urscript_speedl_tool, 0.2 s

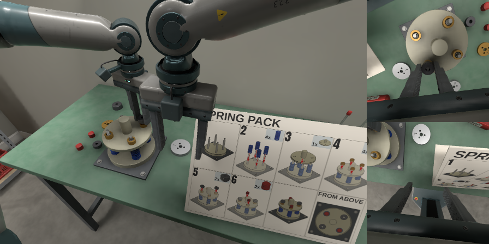R -8 316 265, 0 100 0, 96 0 -29, 80. L -139 384 453, 0 100 0, -87 0 49, 31. Base. Head 17 41. Camera 523, 0 66 75, 100 0 0

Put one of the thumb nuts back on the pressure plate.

speedl(in_tool([0.000, 0.000, 0.000, 0.00, 0.00, 0.00]), a=5) # right
rq_move(96) # right
speedl(in_tool([0.000, 0.000, 0.000, 0.00, 0.00, 0.03]), a=5) # left
rq_move(213) # left
set_base([0.000, 0.000, 0.00])
set_head([0.00, 0.00])
